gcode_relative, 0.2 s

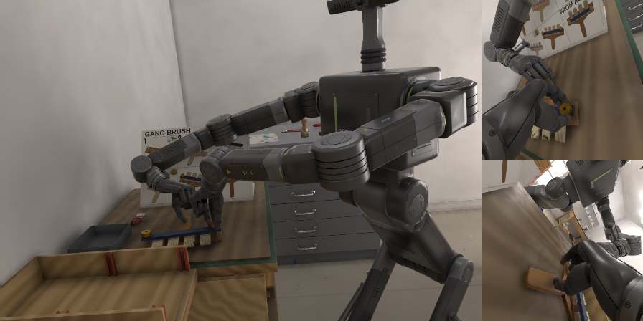R 465 -312 45, 1 47 -88, -72 61 32, 19, tips 15 24 124, 15 71 125, 6 43 74, -10 40 66, -22 39 60. L 444 -186 60, 1 0 -100, 3 100 0, 18, tips 14 -31 124, 25 -64 126, 6 -63 125, -10 -42 56, -22 -41 51. Base. Camera 821 660 473, -48 -84 -25, -85 52 -10

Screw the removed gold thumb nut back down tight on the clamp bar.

T1 G91 G1 X0.0 Y0.0 Z0.0 A0.0 B0.0 C0.0 S32.2
T2 G91 G1 X0.3 Y-0.4 Z0.1 A0.2 B-0.2 C-17.4 S3.2
T2 M100 (thumb) 0.0 -1.4 -0.9
T2 M100 (ring) 0.0 -1.2 -1.1
